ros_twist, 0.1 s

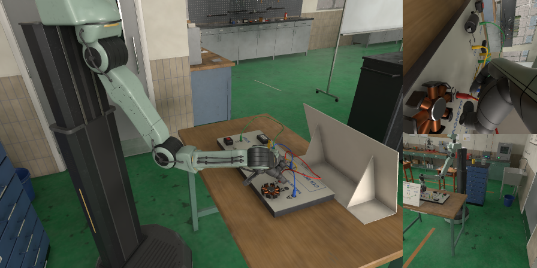R 684 196 60, 59 33 -74, -48 88 1, 11, tips 22 35 129, 23 78 131, 8 52 90, -14 48 80. Base. Camera 759 -650 700, -40 78 -48, 90 43 -5

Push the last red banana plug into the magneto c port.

twist: {linear: {x: -0.096, y: -0.046, z: 0.115}, angular: {x: 0.00, y: 0.00, z: 0.00}}
gripper: {position: 0.011}
thumb: {thumb_x: 0.000, thumb_y: 0.000, thumb_z: 0.000}
index: {index_x: 0.000, index_y: 0.000, index_z: 0.000}
middle: {middle_x: 0.000, middle_y: 0.000, middle_z: 0.000}
ring: {ring_x: 0.000, ring_y: 0.000, ring_z: 0.000}
cmd_vel: {linear: {x: 0.000, y: 0.000}, angular: {z: 0.00}}
